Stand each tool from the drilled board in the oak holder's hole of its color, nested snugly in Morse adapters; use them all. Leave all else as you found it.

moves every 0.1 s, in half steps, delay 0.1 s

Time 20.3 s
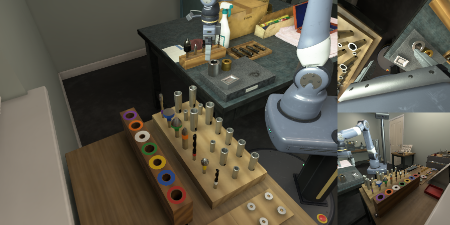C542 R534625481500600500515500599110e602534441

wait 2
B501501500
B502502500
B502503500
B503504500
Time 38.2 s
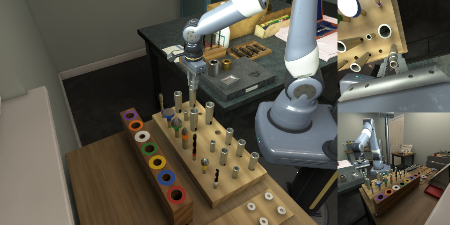C542 R515643445499600500455500589024e581535424

hold
hold
hold
R500500500
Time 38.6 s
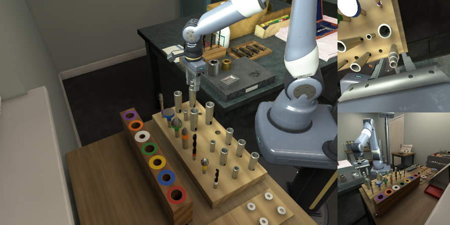C542 R515644445499600499455501589047e581535425

R500512500
R500524500
R500526500
R503520499
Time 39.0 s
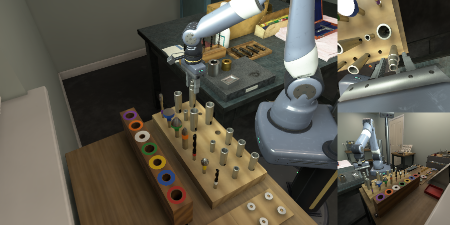C542 R515648445499600499455501589047e579536425

R503510499
hold
hold
R502498501500500500474
hold
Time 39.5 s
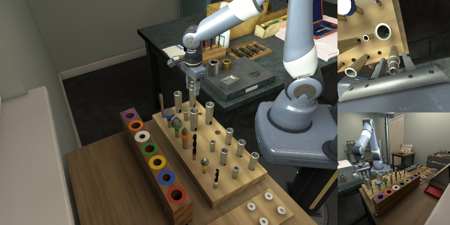C542 R515649445499600499455501589046e578536426

hold
R500500500
hold
hold
hold
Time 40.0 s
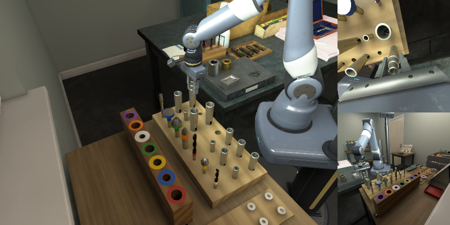C542 R515649445499600499455501589032e578537426

hold
R500480500
R500458500
R500424500
R498398499
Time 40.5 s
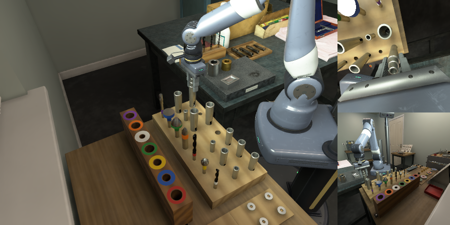C542 R515641445500600499455501589032e582535424

R492390497
R484392492
R475396487
R466406483
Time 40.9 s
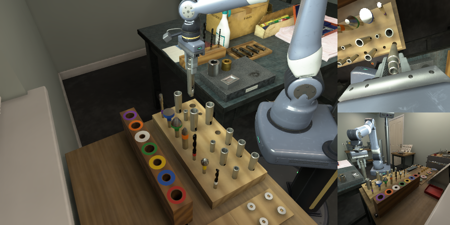C542 R512618443500600499455501589032e589533421

R446426473
R426448463
R413462457501500503500
R410472455
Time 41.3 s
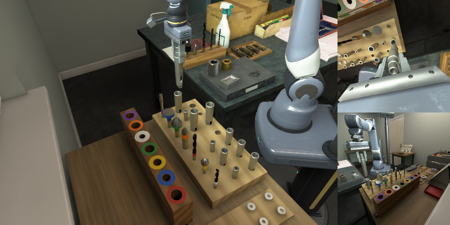C542 R499607437500600499455501589032e583534421

R409482452
R409490452
R408500454
R410512455
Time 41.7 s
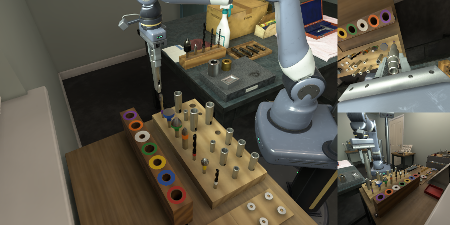C542 R479604427499600499455500589032e566541420

R416524457
R420530459
R430530465
R443530471
